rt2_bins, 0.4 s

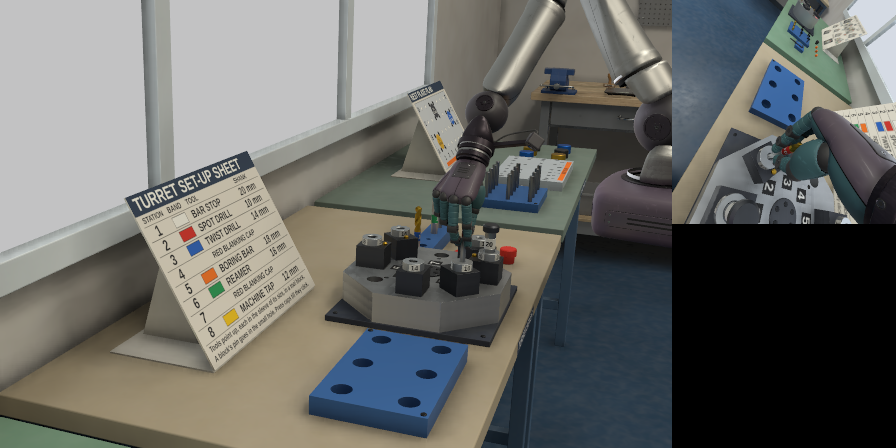R 326 294 163, -1 -1 -100, 0 100 -1, 0, tips 15 38 124, 24 52 126, 6 52 124, -10 42 59, -22 40 53. Base. Camera -185 1636 590, 48 -83 -27, -86 -50 2

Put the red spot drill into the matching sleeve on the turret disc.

0 128 128 121 128 128 128 255 128 128 128 128 128 128 128 128 128 128 128 128 128 128 128 128 128 128
